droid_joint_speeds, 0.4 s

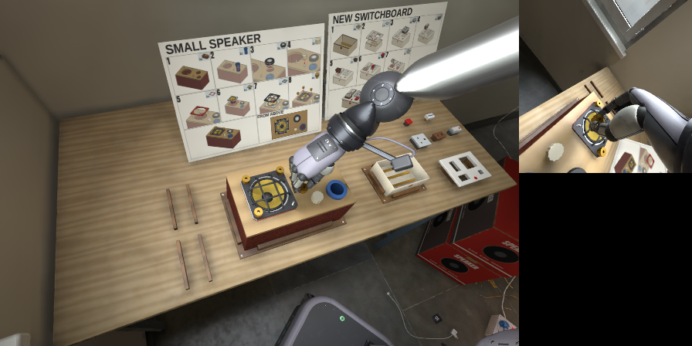R joints 155 29 9 118 10 -24 -77, 448 -110 208, 0 0 -100, 50 86 0, 6, tips 14 26 104, 14 51 106, 6 38 53, -8 36 47. Torso joints 803. Base. Camera 416 149 630, 23 -47 -85, -82 -57 9

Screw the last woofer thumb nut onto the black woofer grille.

[-0.24, 0.07, 0.07, -0.01, -0.04, 0.18, -0.08, 1.00, 0.000, 0.000, 0.000, 0.000, 0.000, 0.000, 0.000, 0.000, 0.000, 0.000, 0.000, 0.000, 0.000, 0.000, 0.000, 0.000]
